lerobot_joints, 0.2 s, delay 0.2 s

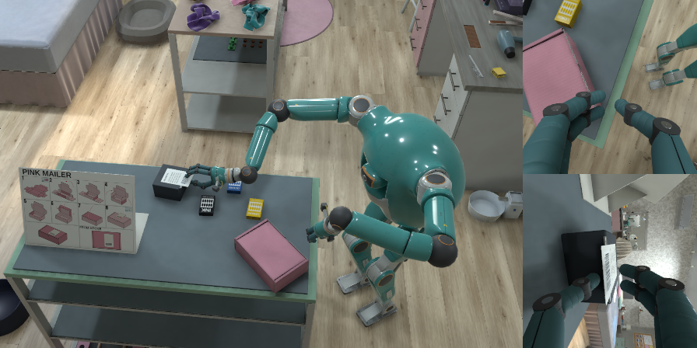R joints 98 56 -91 80 6 -73 113, 769 -339 929, 85 -49 -17, 13 -12 98, 25, tips 0 -22 145, 12 20 146, -12 21 146. L joints 115 83 -77 107 122 -73 33, 484 173 1012, 1 -42 -91, -97 23 -12, 11, tips 0 15 145, 12 -13 147, -12 -14 147. Torso joints 409. Base. Camera 1108 1069 2467, -29 -62 -73, -91 41 0
{"right_j1.pos": 98.0, "right_j2.pos": 56.5, "right_j3.pos": -90.6, "right_j4.pos": 80.5, "right_j5.pos": 5.7, "right_j6.pos": -73.0, "right_j7.pos": 113.2, "right_grip.pos": 20, "right_thumb_x.pos": 0.0, "right_thumb_y.pos": -21.5, "right_thumb_z.pos": 145.4, "right_index_x.pos": 11.5, "right_index_y.pos": 20.4, "right_index_z.pos": 146.5, "right_middle_x.pos": -11.5, "right_middle_y.pos": 20.9, "right_middle_z.pos": 146.2, "left_j1.pos": 115.5, "left_j2.pos": 83.0, "left_j3.pos": -77.1, "left_j4.pos": 106.8, "left_j5.pos": 122.2, "left_j6.pos": -72.9, "left_j7.pos": 33.3, "left_grip.pos": 9, "left_thumb_x.pos": 0.0, "left_thumb_y.pos": 14.9, "left_thumb_z.pos": 145.2, "left_index_x.pos": 11.5, "left_index_y.pos": -13.4, "left_index_z.pos": 146.7, "left_middle_x.pos": -11.5, "left_middle_y.pos": -13.8, "left_middle_z.pos": 146.6, "t1.pos": 408.9, "forward.pos": 0.0, "left.pos": 0.0, "turn_left.pos": 0.0}

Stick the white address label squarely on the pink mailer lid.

{"right_j1.pos": 97.7, "right_j2.pos": 56.4, "right_j3.pos": -90.6, "right_j4.pos": 80.1, "right_j5.pos": 5.5, "right_j6.pos": -72.6, "right_j7.pos": 113.4, "right_grip.pos": 12, "right_thumb_x.pos": 0.0, "right_thumb_y.pos": -16.5, "right_thumb_z.pos": 145.4, "right_index_x.pos": 11.5, "right_index_y.pos": 15.4, "right_index_z.pos": 146.5, "right_middle_x.pos": -11.5, "right_middle_y.pos": 16.9, "right_middle_z.pos": 146.2, "left_j1.pos": 115.5, "left_j2.pos": 83.0, "left_j3.pos": -77.1, "left_j4.pos": 106.8, "left_j5.pos": 122.2, "left_j6.pos": -72.9, "left_j7.pos": 33.3, "left_grip.pos": 9, "left_thumb_x.pos": 0.0, "left_thumb_y.pos": 15.2, "left_thumb_z.pos": 145.3, "left_index_x.pos": 11.5, "left_index_y.pos": -13.8, "left_index_z.pos": 146.8, "left_middle_x.pos": -11.5, "left_middle_y.pos": -13.8, "left_middle_z.pos": 147.0, "t1.pos": 408.9, "forward.pos": 0.1, "left.pos": 0.0, "turn_left.pos": 0.0}
